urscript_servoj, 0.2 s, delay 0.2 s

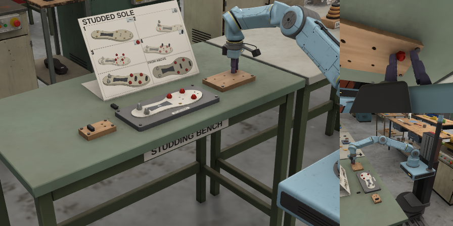R joints 23 67 26 45 -50 86 -58, 739 -178 913, 0 0 -100, 48 -88 0, 26. Torso joints 528. Base. Camera -480 1065 1608, 71 -54 -45, -62 -79 -3
servoj([0.4061, 1.1648, 0.4571, 0.7782, -0.8809, 1.5067, -1.0150])
rq_move(164)
set_torso([0.528])
set_base([0.000, 0.000, 0.0000])

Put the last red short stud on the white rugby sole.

rq_move(255)
